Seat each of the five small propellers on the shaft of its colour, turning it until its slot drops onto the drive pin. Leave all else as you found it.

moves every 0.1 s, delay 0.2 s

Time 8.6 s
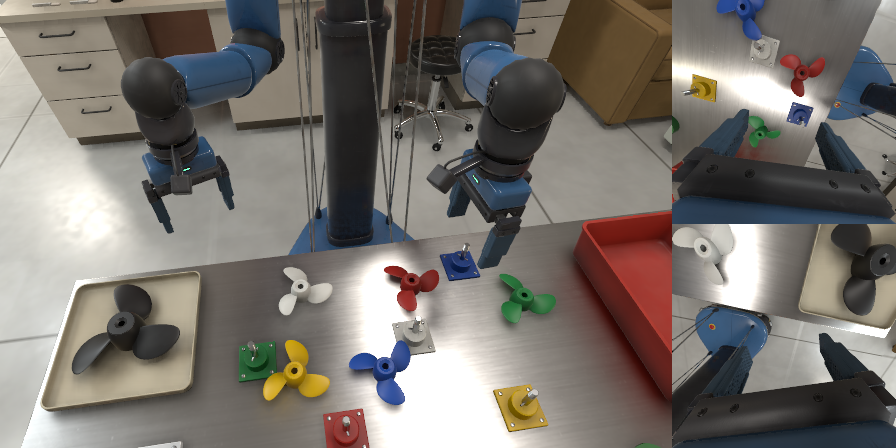C549 R441628368499600497414498449094e462592443 L550620348497600495477504597094e564585427

hold
R499496497498501498500 L494498497500500501500
R496491492496503496500 L483495492500500504490
R492483484494505495500 L472491487499500506500
R489475477491508494500 L462488482499500508500
R487471472489510495500 L457487480499500510500
R486469470490510496500 L456487479498500510500
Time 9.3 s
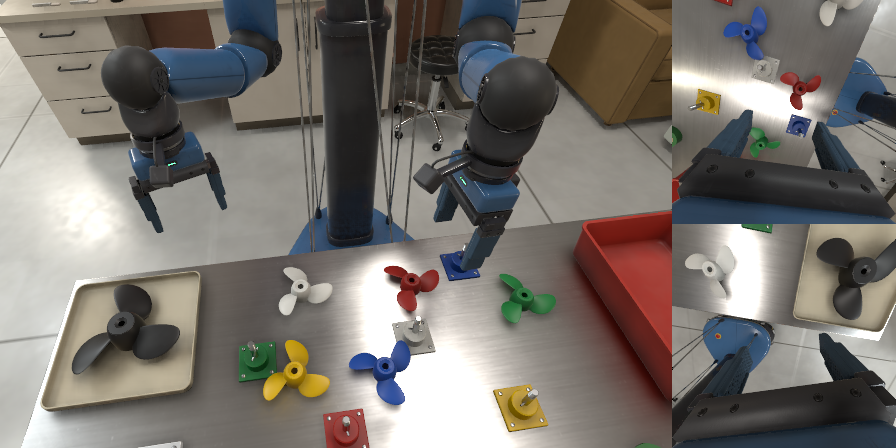C549 R439622363505599490411500454094e461592441 L541617344490599494477504597084e563583423

R486467469490510496500 L457486480498500510500
R486465468490511497500 L457486480498500510500
R486465468491512498500 L457486480498500510500
R486466468492512498500 L457486479498500510500
R485466467492511498500 L456487479498500510500
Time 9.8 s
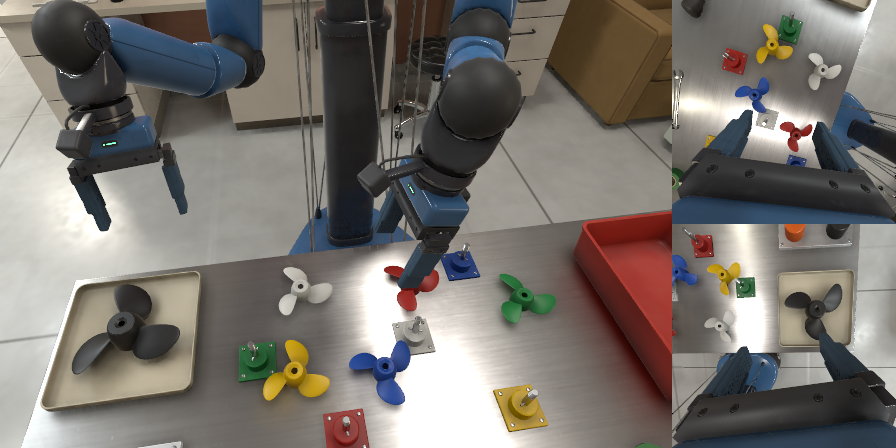C549 R431602344508594468403500476094e454589425 L515609331470595491476502597084e554574410

R485466467492511499500 L456488479498500510500
R484469466492511500500 L456489479498501510500
R483473463492511500500 L456491479498500510500
R484481465493510500500 L461495481498500509500
R487491470494508500500 L468498485499500508500
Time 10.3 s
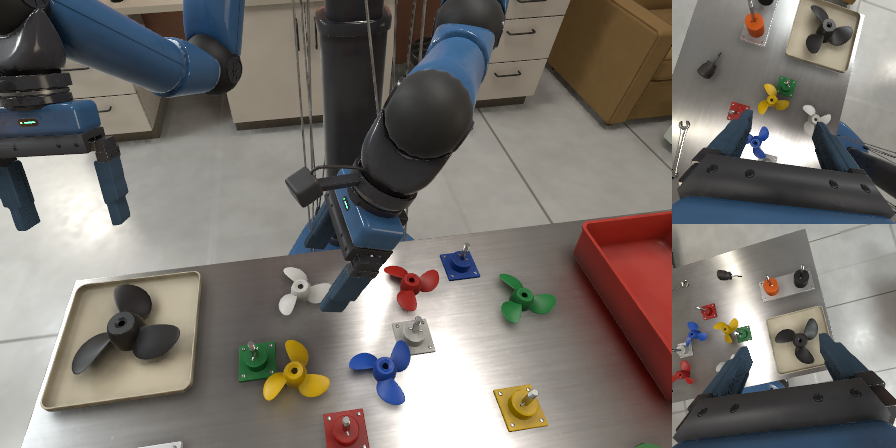C549 R422585325501588453400500497094e447582410 L490603319454588488476500597084e546563400

R491497479496505500500 L479499490499500505500
R496499490 L490499495
R499500497 L497499498
hold
hold
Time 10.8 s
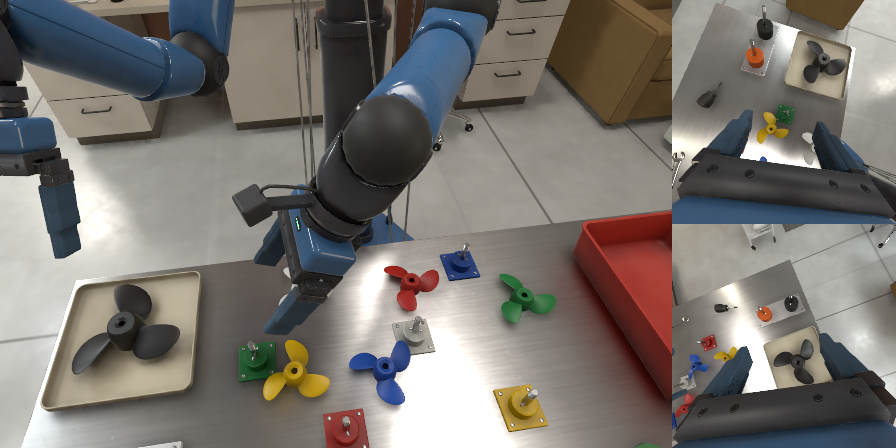C549 R418583315498586449400500505094e445579405 L480603314447584488477500597084e542555395

hold
hold
L500501500
R500503501e500504500 L500504501e500504500
R500509501e500510500 L500509501e500510500
R501515500e500516499 L500515501e500516500
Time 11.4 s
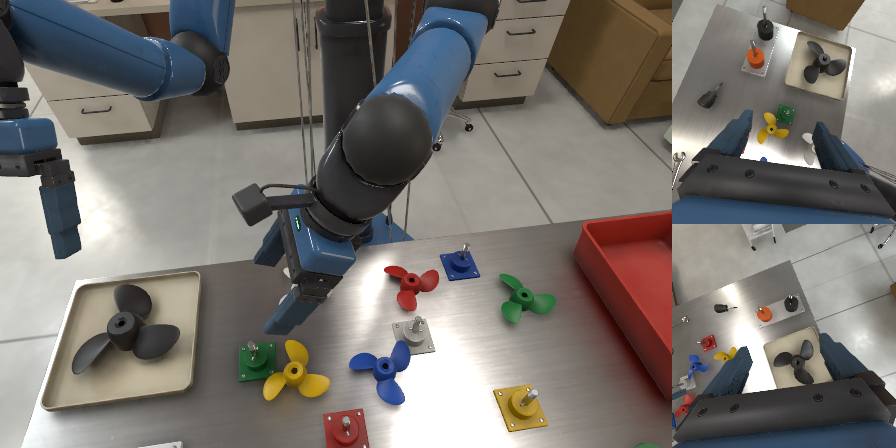C549 R418583315497586448400500505094e445580405 L480603314447584487476500597084e542556395

R500520500e501520500 L500520500e500520500
R500525500e501522502 L500525499e501521500
R500525500e501522502 L500525499e501521500
R500523500e501521501 L500522500e501521500
R500520500e501520500 L500520501e501521500
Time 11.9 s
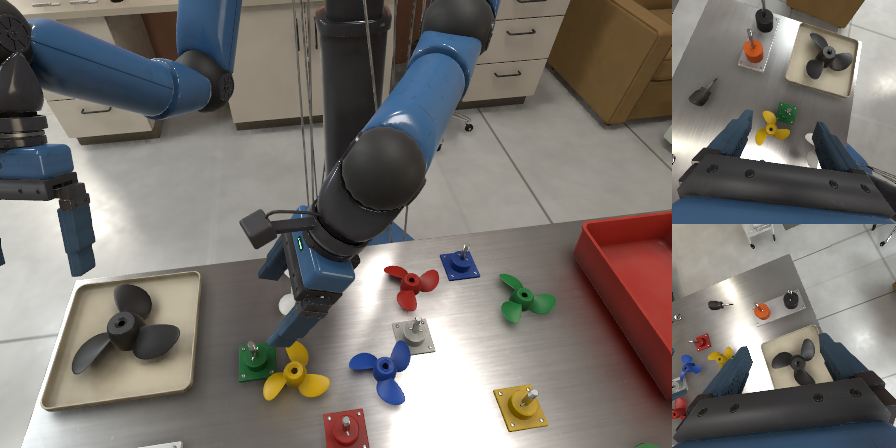C549 R418593315497586448400500505094e445588405 L480613314447584487477500597084e542564395

R500518501e500520499 L500518501e500520500
R500518501e500520499 L500518500e500520500
R500519500e500520500 L500519500e500520500
R500520500e500520500 L500520500e501520500
R500520500e500520500 L500520500e501521500
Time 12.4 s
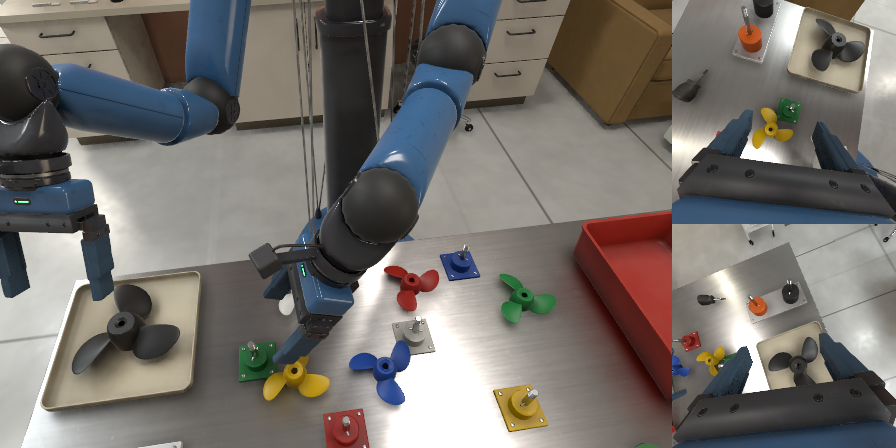C549 R418604315497586448400500505094e445600406 L480624314447584487477500597084e542575395

R500520500e500520500 L500520500e501521500
R500519500e500520499 L501520500e501521500
R501520501e501521500 L501520500e501521500
R501520501e501521500 L500520500e500521500
R500517500e500520498 L500517501e500521500
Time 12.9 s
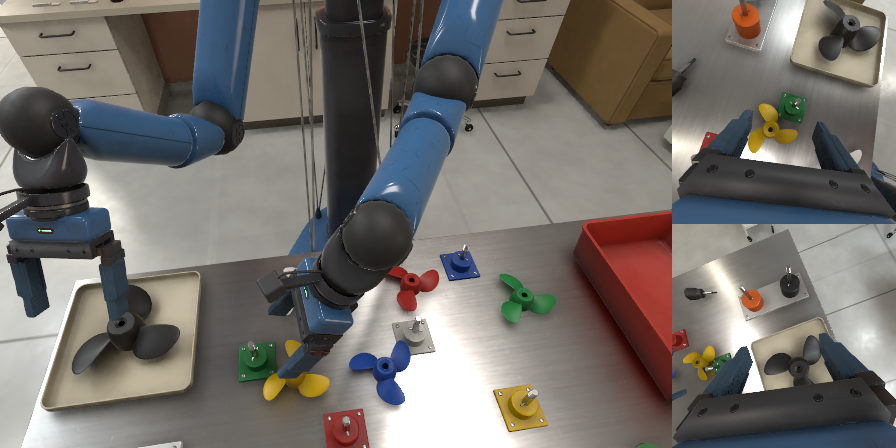C549 R418617315497586448400500505094e445613405 L480637314447584487476500597084e542589395

R500511500e499516497 L500511501e500518500
R500505500e499508498 L500505500e500509500
hold
hold
hold
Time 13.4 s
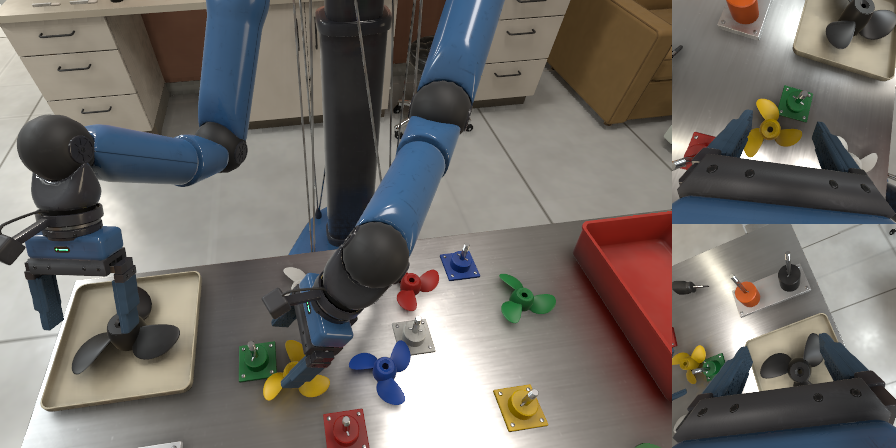C549 R418623315497586448400500505094e445620404 L480643314447584487476500597084e542596395

hold
L500508501
L500515501
L500516501
L500514500
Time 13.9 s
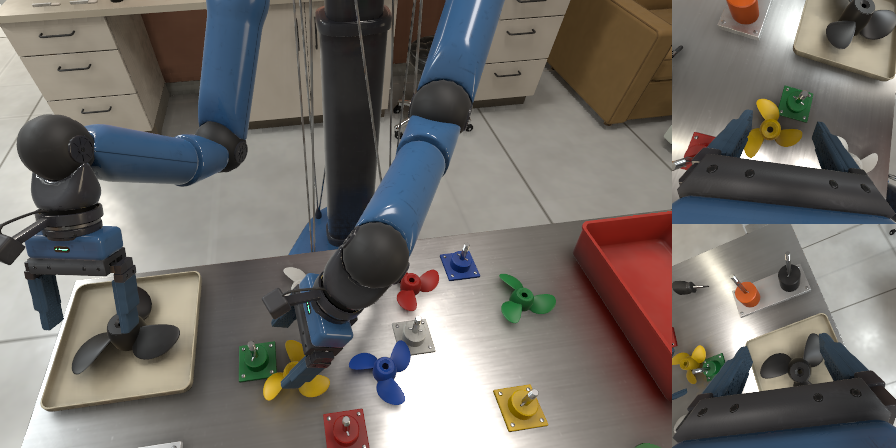C549 R418623315497586448400500505094e445620405 L480646314447584487476500597084e542596395

L500512500
L500508501500500501482
L500505500
L501503500
hold
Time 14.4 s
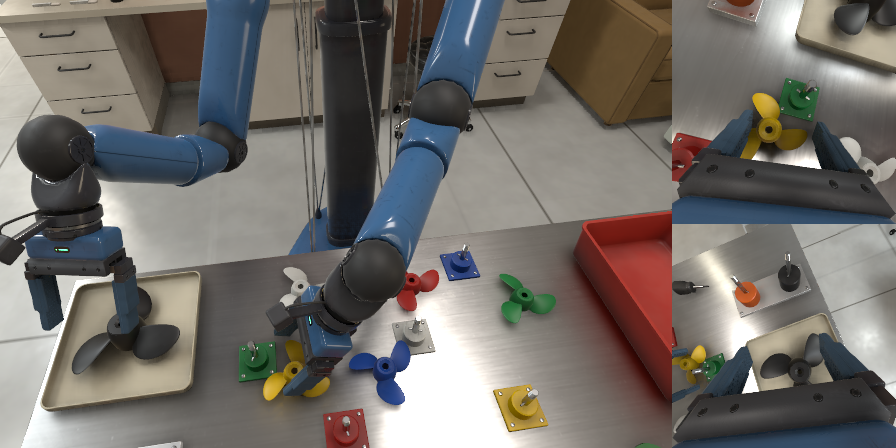C549 R418623315497586448400500505094e445620405 L480652314447584487477500597083e542596395

hold
hold
L500500501500500500492
hold
hold
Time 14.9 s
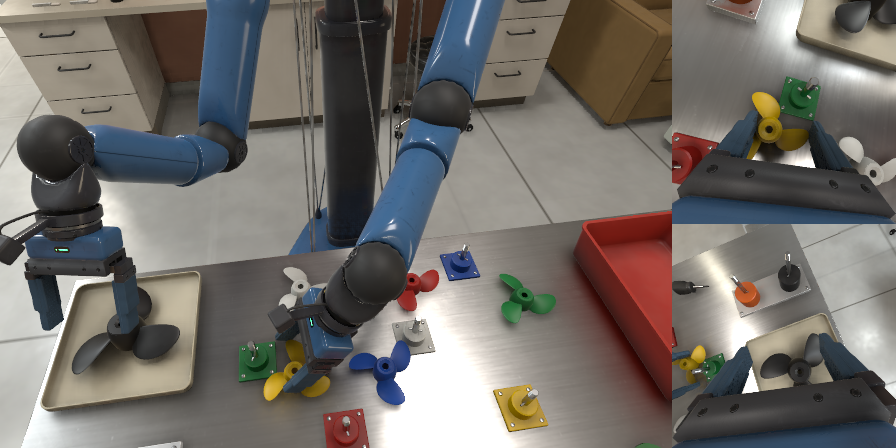C549 R418623315497586448400500505094e445620405 L480653314446584487477500597072e542596395

L510494498
L520486496500499500500
L529480494500497500500
L535476493500493500500
L536476493500489500500
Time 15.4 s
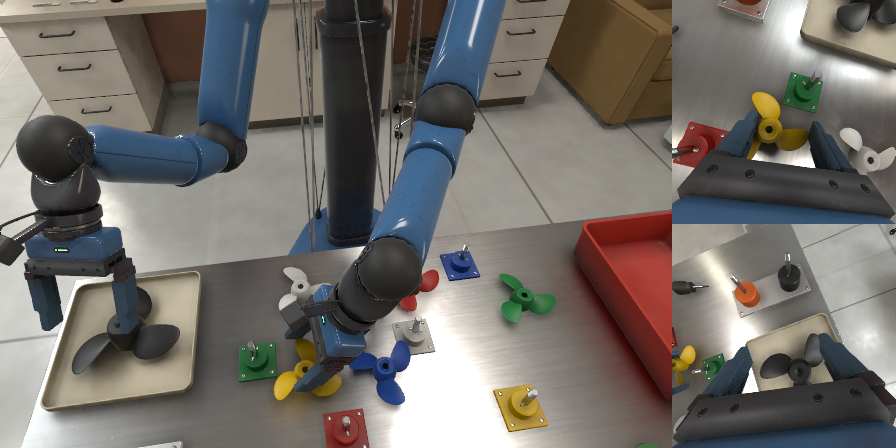C549 R418624315498586448400500505094e445620405 L488647313447584486474500597072e546599396

L534478492500485500500
L534481492500483499500
L535483492500483500500
L537487491500483500500
L538491491501483500500
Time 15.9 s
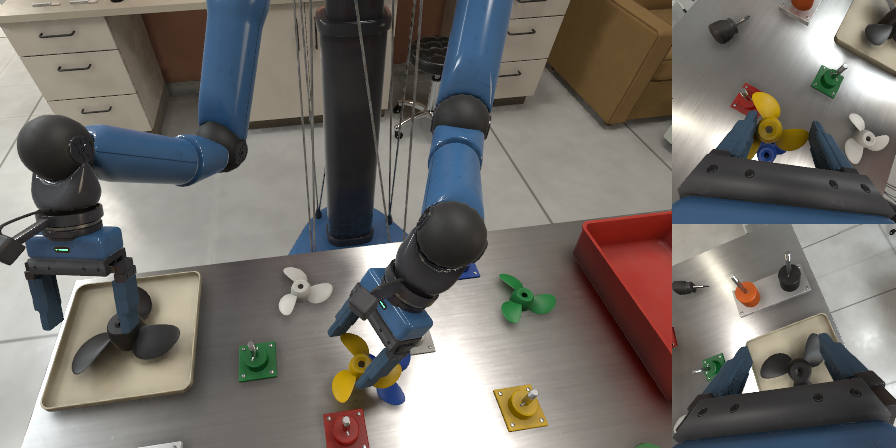C549 R418624315498586448400500505094e445620405 L507636308453583472449500586072e554606400

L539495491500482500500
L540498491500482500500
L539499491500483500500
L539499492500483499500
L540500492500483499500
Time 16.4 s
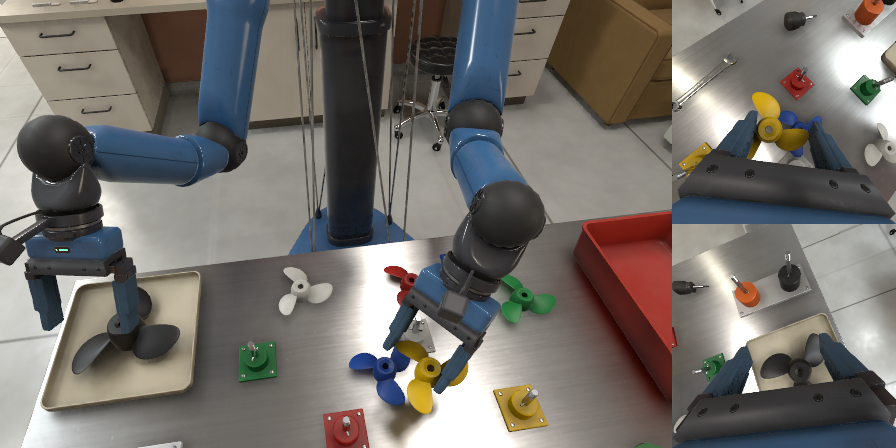C549 R418623315498586448400500505094e445620405 L529633304464584458423499564072e561610403

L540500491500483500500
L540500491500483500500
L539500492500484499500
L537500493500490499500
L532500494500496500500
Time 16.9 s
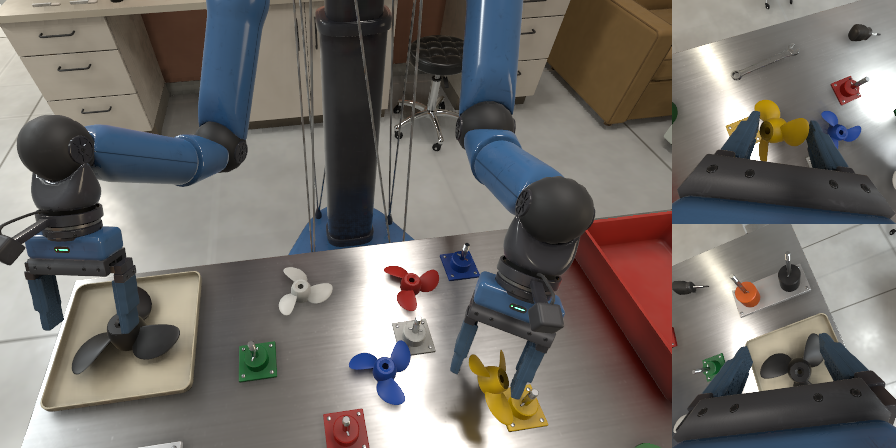C549 R418623315497586448400500505094e445620405 L551633299480584449407500537064e567611404

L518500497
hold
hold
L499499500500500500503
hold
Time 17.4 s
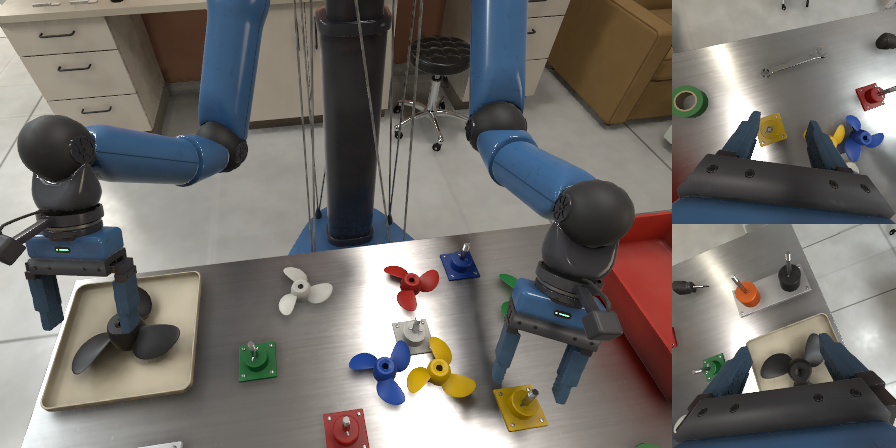C549 R418623315497586448400500505094e445620405 L560633298481584449406500533064e570611403

hold
L493500504500504499500
L485501507501508499520
L477504510501511499500
L472507512502513499500
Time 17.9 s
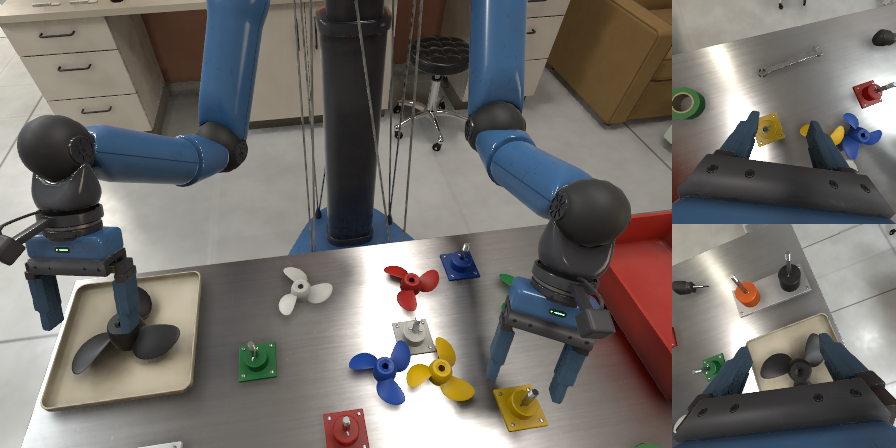C549 R418623315497586448400500505094e445620405 L557634299479584451408500539081e570611403

L472513512502515499500
L475518511502515499500
L480518509502512499500
L485514507501509500500
L490508504500505500500
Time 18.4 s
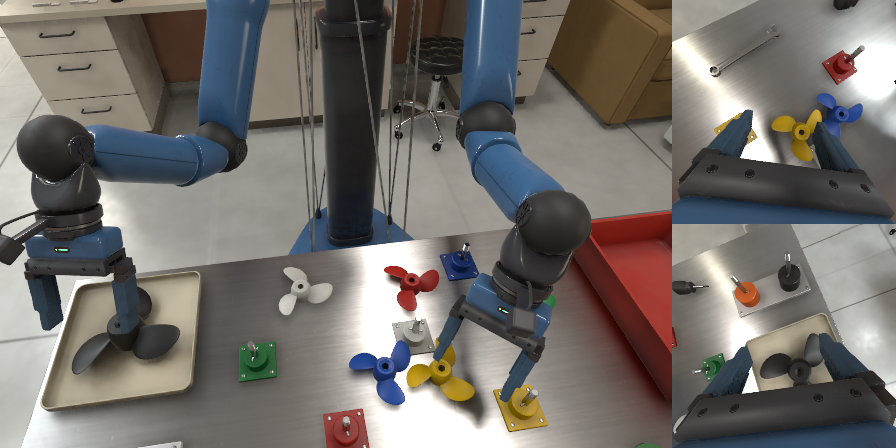C549 R418624315497586448400500505094e445620405 L543641305470587460421500561084e566612405

L495504502
hold
hold
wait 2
L501506501
L501513501
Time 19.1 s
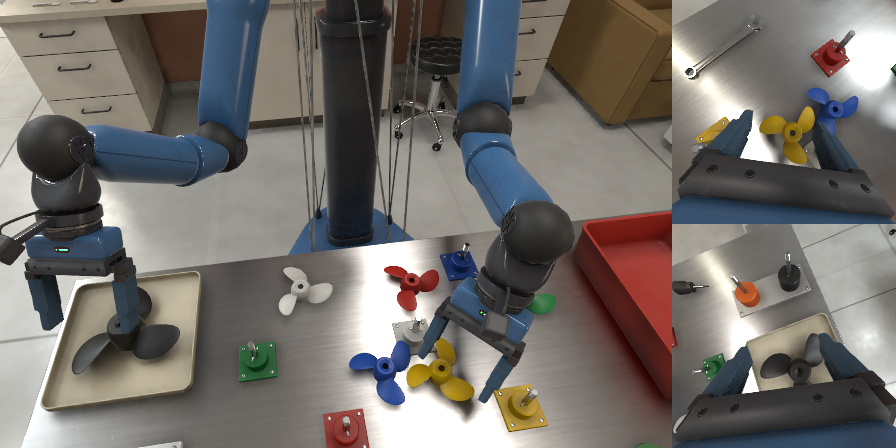C549 R418623315497586448400500505094e445620405 L540644306468587462423500564084e565613405

L501516501
L500515500
L500512500
L500508500500500500482
L500504501
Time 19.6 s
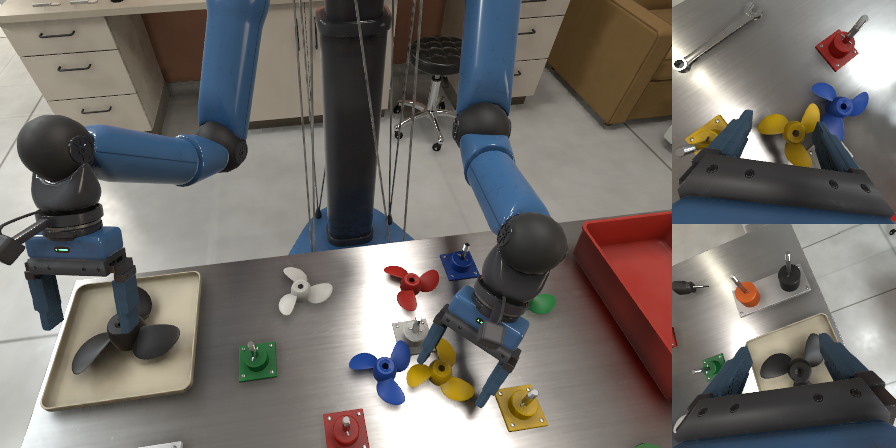C549 R418623315497586448400500505094e445620405 L540651306468587462423500564084e566614407

L500502500
L500501500
hold
hold
hold
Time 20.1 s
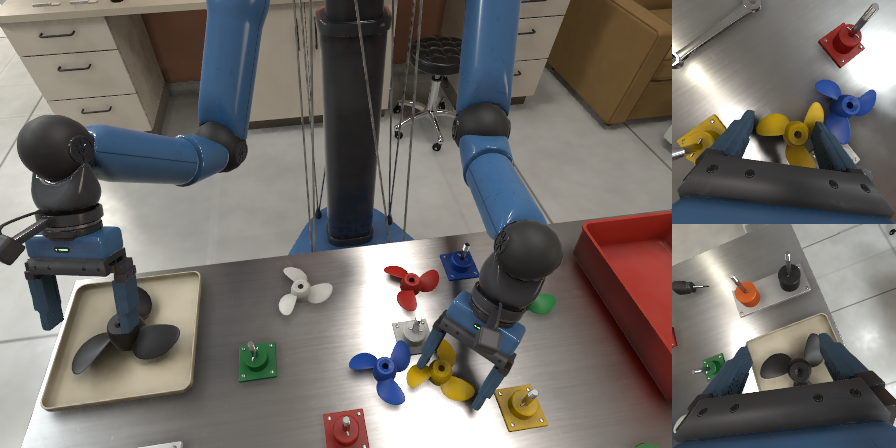C549 R418623315497586448400500505094e445620405 L540653306468587462423500564072e566614407

L500500500500500500492
hold
hold
L505490498
L511480496
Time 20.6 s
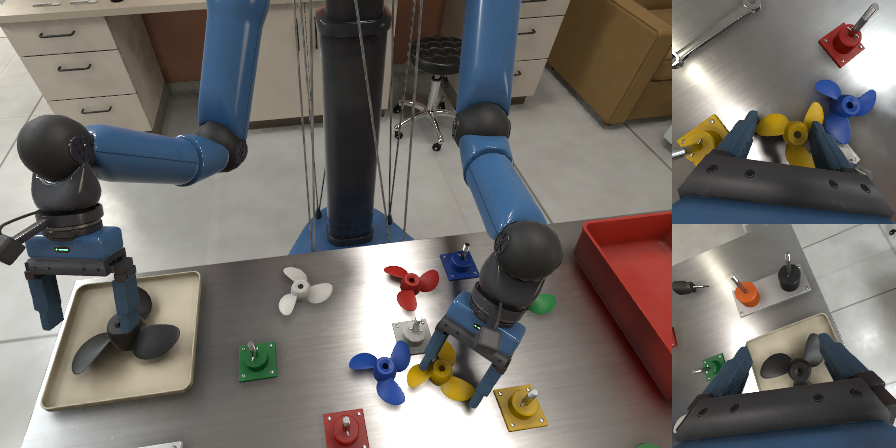C549 R418623315497586448400500505094e445620405 L540653306468587462423500564072e566614407

L516471494500498500500
L519468493500494500500
L519470492500490500500
L518476492500486500500
L520480492500484500500
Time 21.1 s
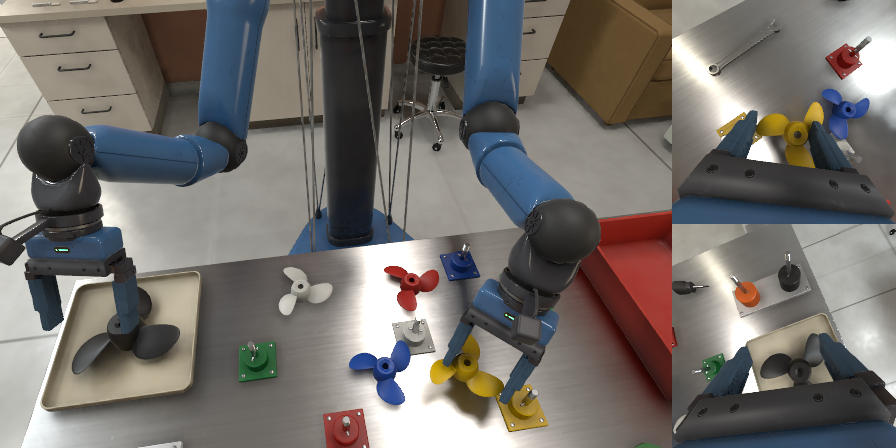C549 R418623315497586448400500505094e445620405 L549638302471586459418500557072e568611403

L523483491500484500500
L526489490500485500500
L528496489500486500500
L528502489500491500500
L527506490
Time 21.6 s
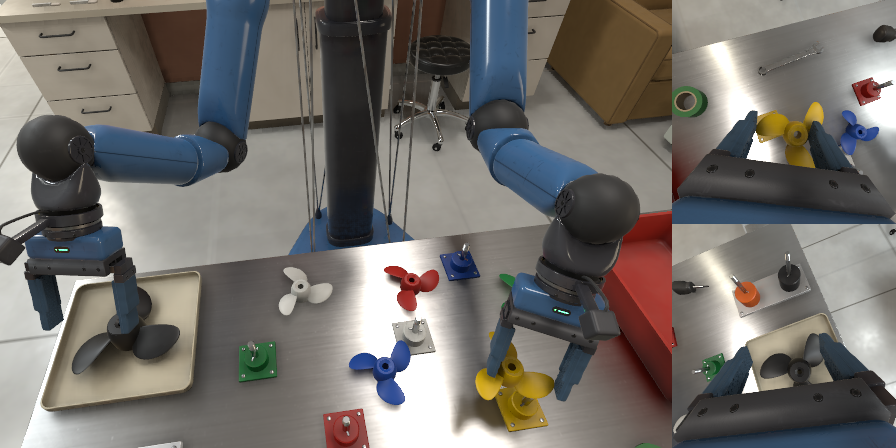C549 R418623315498586448400500505094e445620405 L562631297484587453405500532072e571608400

L516508494
L505506498
L500503500
hold
hold
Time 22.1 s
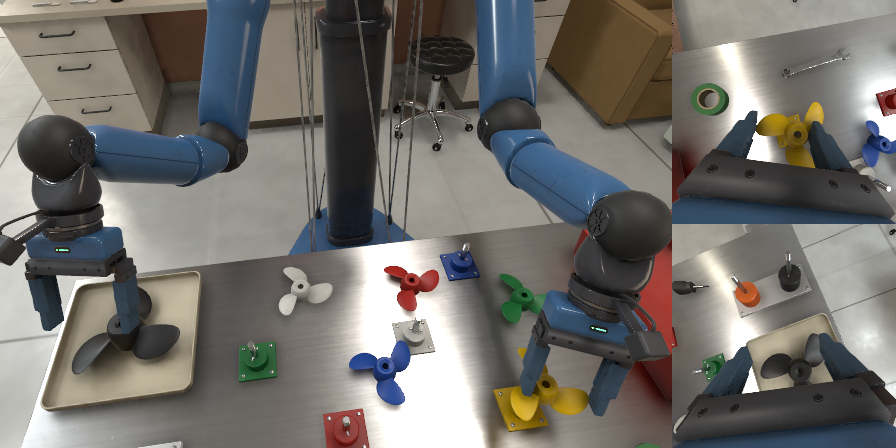C549 R418623315497586448400500505094e445620405 L569635294485587452404500529072e574607399

hold
hold
L499502501
L498503501
L498504501
L500504501
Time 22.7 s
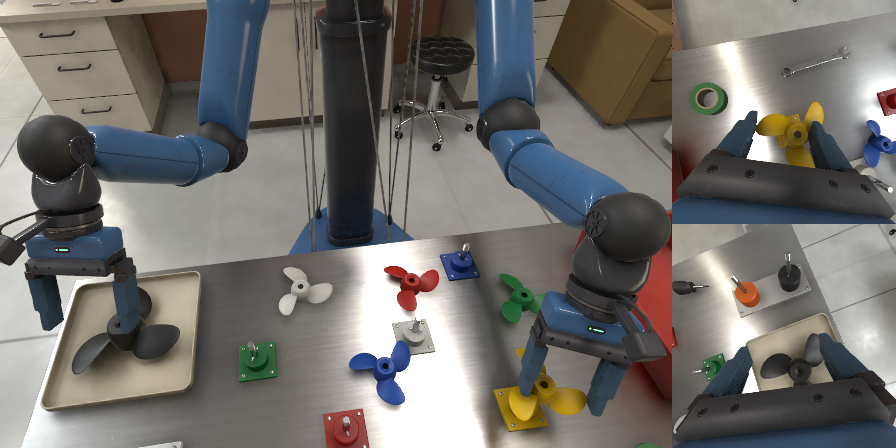C549 R418624315497586448400500505094e445620405 L569635294485587452404500529072e574607399

L500505500
L500505500
L500505501
L500505501
L500505501
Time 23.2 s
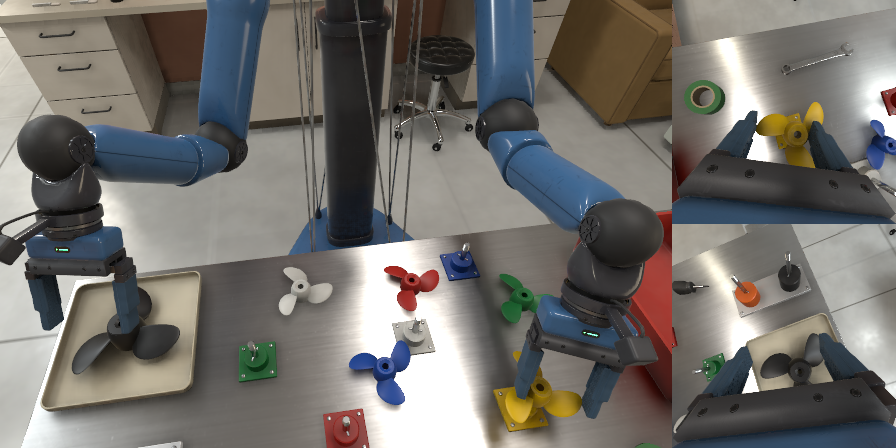C549 R418623315497586448400500505094e445620405 L569638295485586452404500529072e574608400

L500505501
L500505501
L500505501
L499505501
L499505501
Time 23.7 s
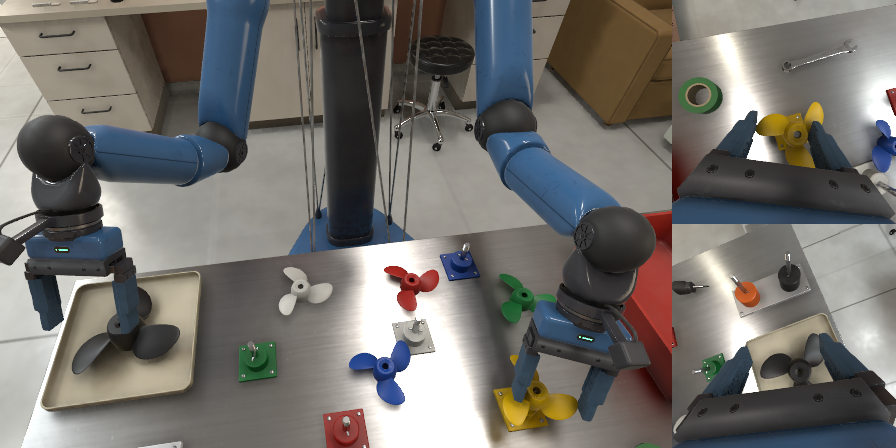C549 R418624315497586448400500505094e445620405 L569641295485586452404500529072e573609401

L500505501
L500505501500500500512
L500505500
hold
hold
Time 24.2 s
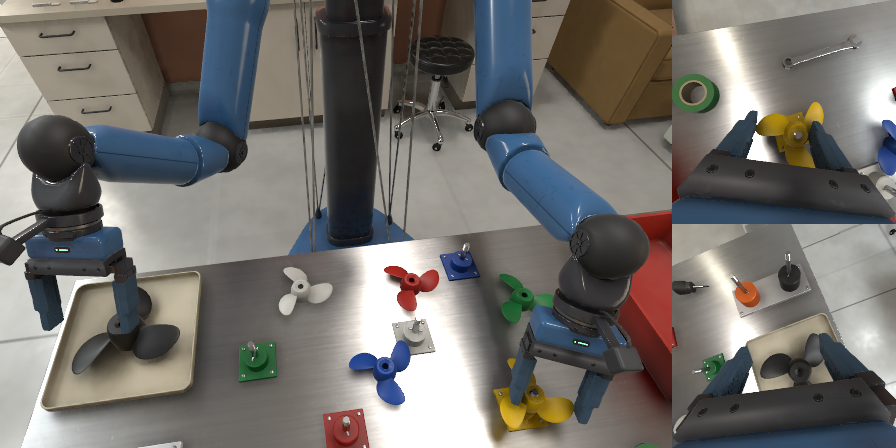C549 R418624315497586448400500505094e445620405 L569645295486587452404500529072e573609401

L500499501
hold
L500500500
hold
hold
hold
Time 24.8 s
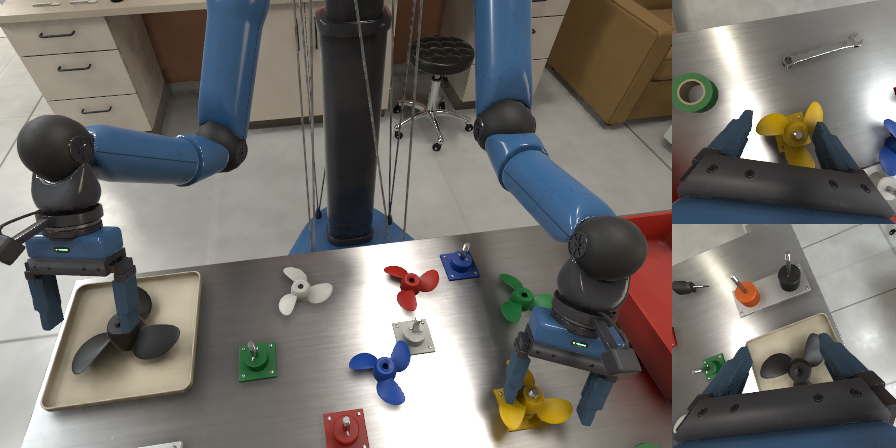C549 R418624315497586448400500505094e445620405 L569645295486587452404500529084e573609401

L500498496
L500496492
L500496488
L502499485
L506499485
L511499487
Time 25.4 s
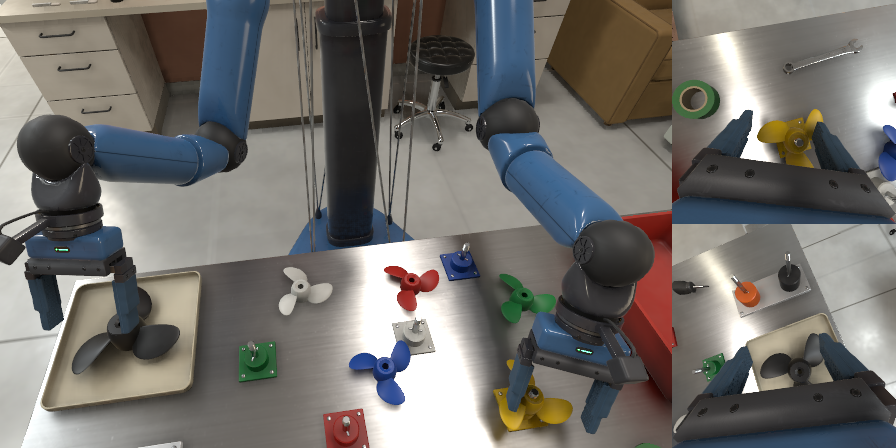C549 R418623315497586448400500505094e445620405 L569644291485587452404500529084e574605397

L514500490
L516500494
L517500499
L516499503
L515499507
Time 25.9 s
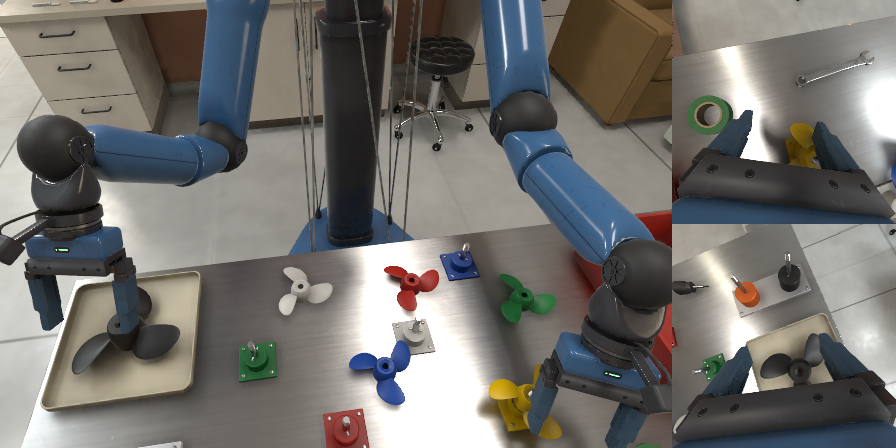C549 R418623315497586448400500505094e445620405 L576644285485587452404500529084e577600393

L513500511
L510500514
L507500516
L504500518
L501498518
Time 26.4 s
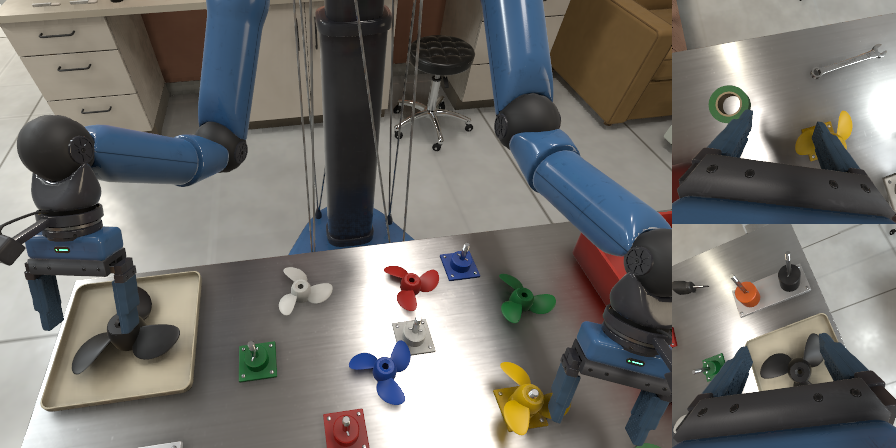C549 R418624315498586448400500505094e445620405 L583644290486586452404500529084e580605398

L499490515
L497482511
L495484509
L493492510501500500500
L494496507
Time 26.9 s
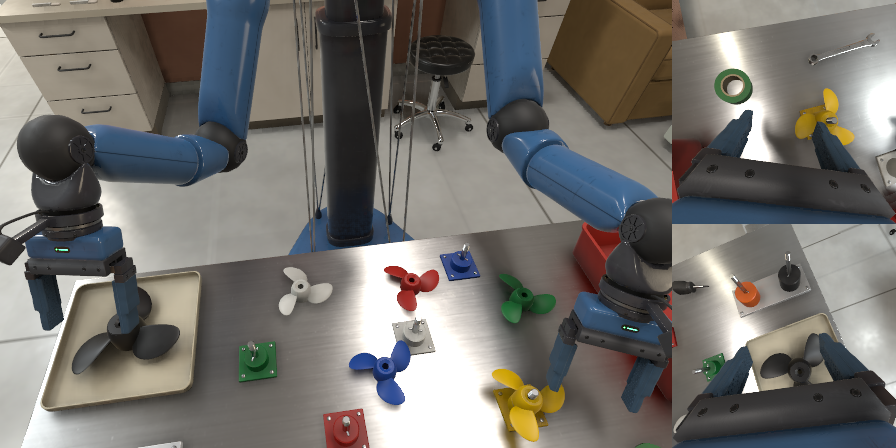C549 R418623315497586448400500505094e445620405 L583638298486586452404500529084e579610403

L497496503
hold
L500499501
hold
hold
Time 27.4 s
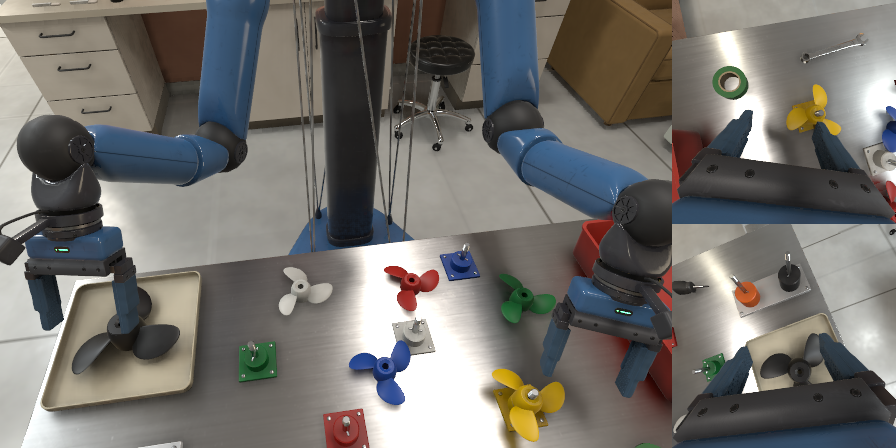C549 R418623315497586448400500505094e445620405 L580636301486587452404500529084e578611404

L491500509500502500500
L480500518499504500500
L471501527499505500500
L464502534499506500500
L461504536499507501500
L461505536499508501500
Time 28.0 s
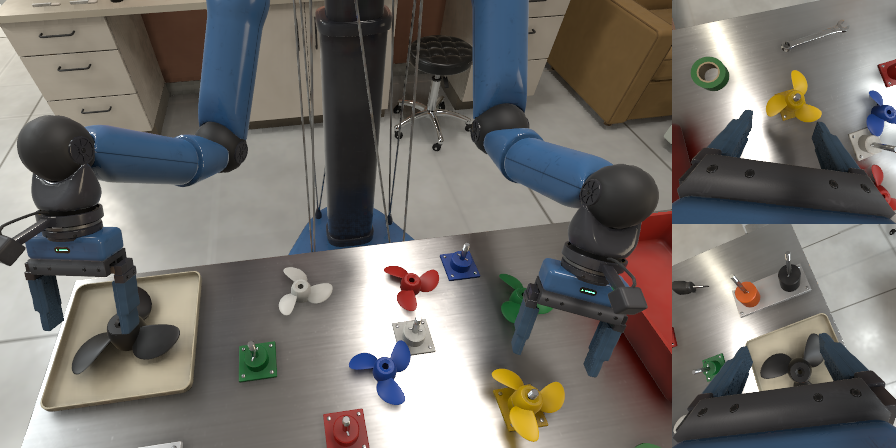C549 R418624315497586448400500505094e445620405 L569637312482586452407501536084e574618413

L462506536499508501500
L461506536500508501500
L461506537500507501500
L461506537499507501500
L461507536499508501500
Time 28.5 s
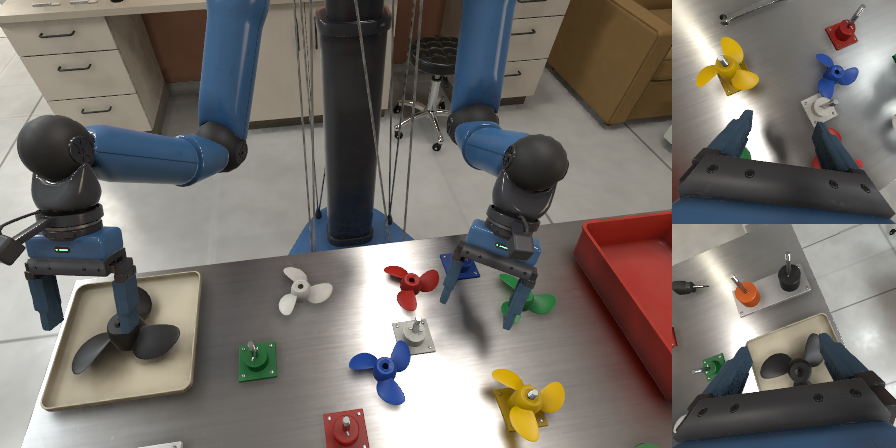C549 R418624315497586448400500505094e445620405 L547640332475585454412500548084e568627430

L463506535499508501500
L469505530500506501500
L476504523500504501500
L485502513500503500500
L493501506
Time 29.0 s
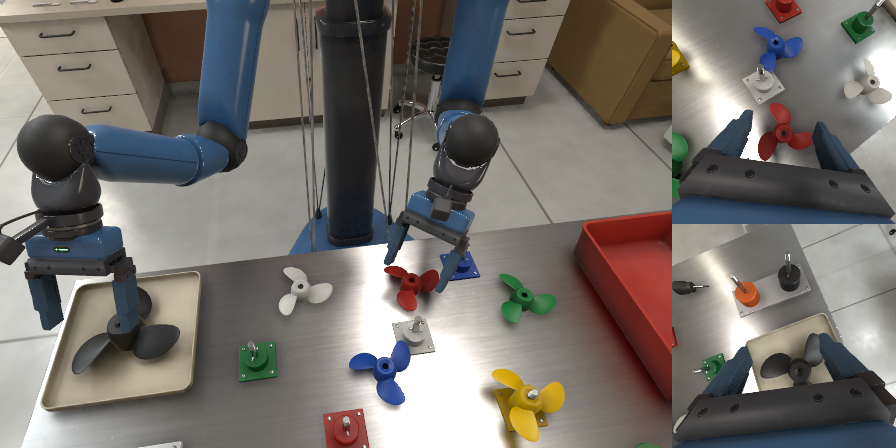C549 R418623315497586448400500505094e445620405 L529643349468584456419500558084e565631443

hold
hold
hold
L500507500
L500514501500500501500
L500516501
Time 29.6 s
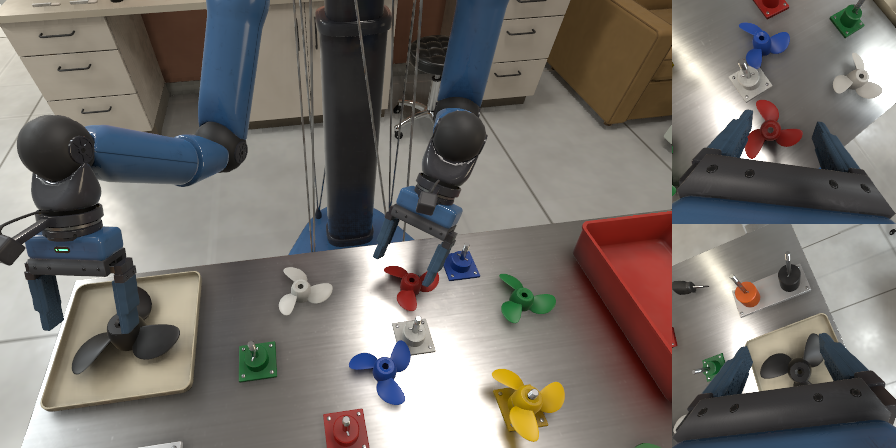C549 R418623315497586448400500505094e445620405 L527644350468584456420500559084e565631445

L501514500
L500511500
L500508500500500500482
L500506501
hold
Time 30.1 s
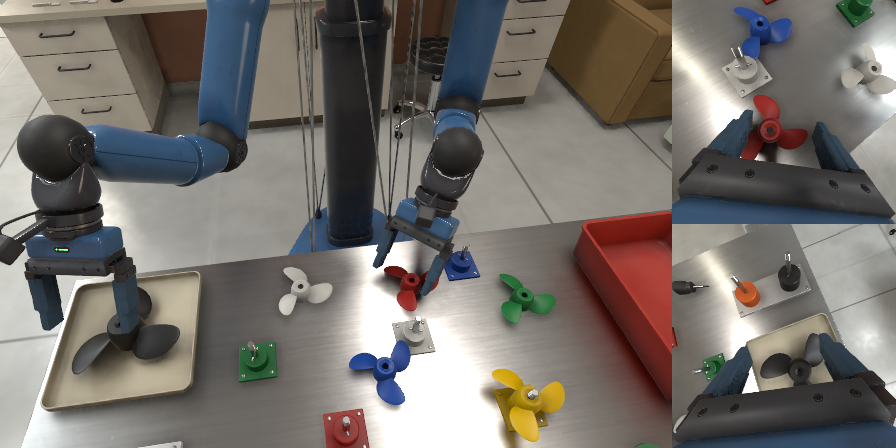C549 R418623315497586448400500505094e445620405 L527651350467584456420499559084e566631447

L500501500
hold
hold
L500500500500500500492
hold
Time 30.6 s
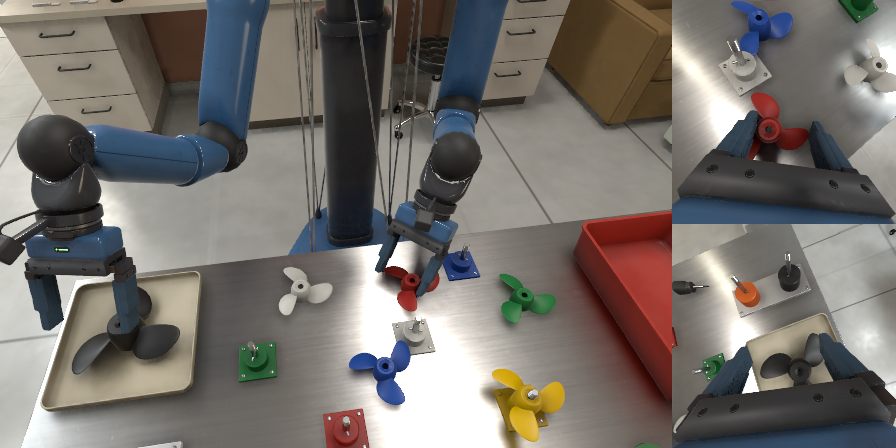C549 R418623315497586448400500505094e445620405 L527653350467584456420499559072e566632448

hold
L497490495
L494479489
L491468483
L489461478
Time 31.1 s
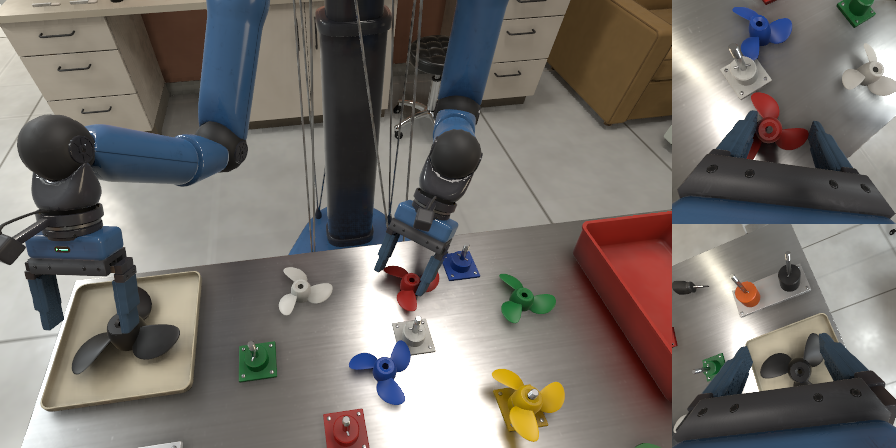C549 R418623315497586448400500505094e445620405 L526648348467584456420499559072e565631444

L486461474
L484466470
L482475465
L480483461
L478492458499500500500
